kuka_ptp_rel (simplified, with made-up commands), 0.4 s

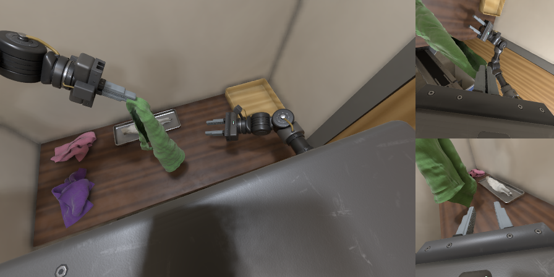R joints 4 22 -3 87 -65 3 10, 473 -158 163, 41 87 -29, 90 -43 0, 40. L joints 95 39 -99 107 -37 33 -12, 472 62 447, -25 -76 -60, 3 -62 78, 2. Torso joints 943. Base. Camera 110 -22 819, 43 -16 -89, -34 -94 0

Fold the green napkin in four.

R: PTP_REL {A1 2.15, A2 0.99, A3 -1.90, A4 -1.83, A5 -2.35, A6 1.37, A7 -0.88}
L: PTP_REL {A1 0.73, A2 -2.19, A3 -0.99, A4 -2.51, A5 -1.24, A6 4.29, A7 -3.82}
L: GRIP(2.9)
